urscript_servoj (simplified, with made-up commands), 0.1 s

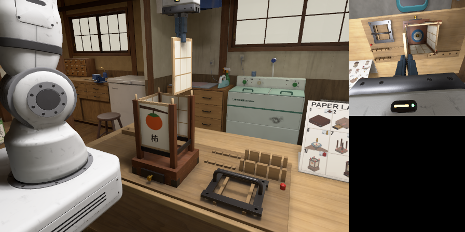R joints 14 3 102 0 75 -15, 475 -103 514, 0 0 -100, -1 100 0, 5. Torso joints 588. Base. Camera -166 -444 482, 83 48 -30, 50 -87 -2
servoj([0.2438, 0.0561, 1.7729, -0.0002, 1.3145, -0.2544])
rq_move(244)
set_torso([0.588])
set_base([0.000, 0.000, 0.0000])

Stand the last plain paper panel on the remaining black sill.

servoj([0.2433, 0.0611, 1.7760, -0.0006, 1.3065, -0.2538])
rq_move(255)
set_base([0.000, 0.000, -0.0001])
